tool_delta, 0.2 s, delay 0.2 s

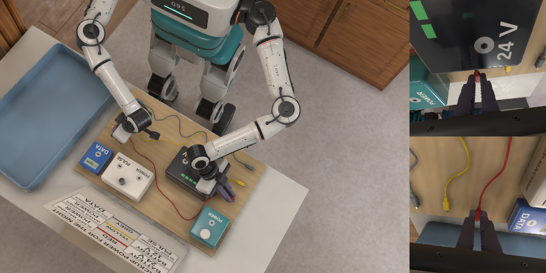R -212 1598 601, -37 90 22, -54 -1 -84, 11. L 188 1596 359, 47 83 -29, 51 1 86, 11. Base. Camera 2467, 6 94 34, 100 -6 0

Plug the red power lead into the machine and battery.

R486509447497527511489 L474500452501527495489
